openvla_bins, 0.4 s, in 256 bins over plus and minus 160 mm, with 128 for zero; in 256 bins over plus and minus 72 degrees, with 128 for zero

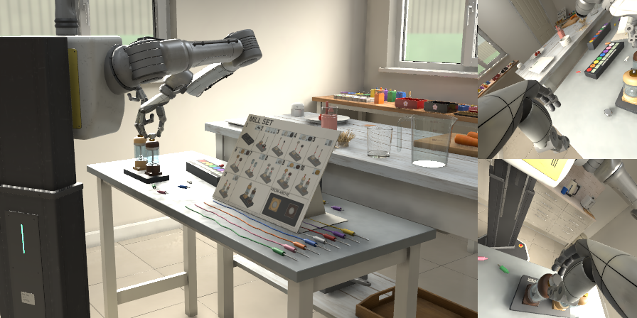R -314 -92 2085, 0 98 21, -95 7 -32, 30, tips 15 28 134, 26 75 136, 7 73 135, -11 44 66. L -441 -206 2369, 1 98 19, -99 3 -15, 61, tips 12 -12 134, 25 -89 135, 7 -89 135, -11 -44 71. Base. Camera 529, 0 -98 -22

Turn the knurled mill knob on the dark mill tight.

128 128 128 128 57 112 75 128 128 128 128 128 128 128 129 129 128 128 130 128 128 129 128 128 128 149 128 128 128 128 128 128 128 128 128 128 128 128 128 128 128
